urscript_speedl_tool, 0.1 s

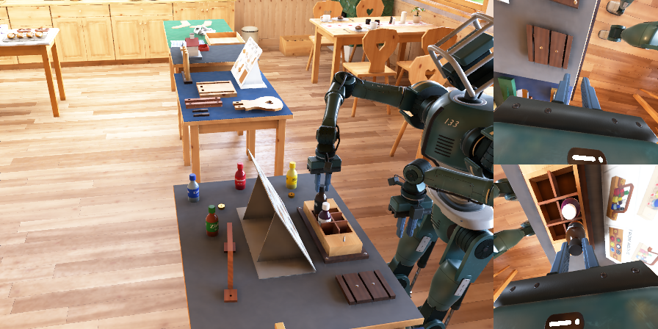R 282 890 1481, 0 100 -1, -98 0 -20, 24. L 481 847 1157, 0 100 1, 98 0 19, 22. Base. Camera 1904, 1 47 88, 100 -1 0

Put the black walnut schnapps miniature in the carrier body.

speedl(in_tool([-0.001, 0.001, 0.081, 0.00, 0.00, 0.00]), a=5) # right
rq_move(252) # right
speedl(in_tool([0.000, 0.000, 0.000, 0.00, 0.00, 0.00]), a=5) # left
rq_move(204) # left
set_base([0.000, 0.000, 0.00])
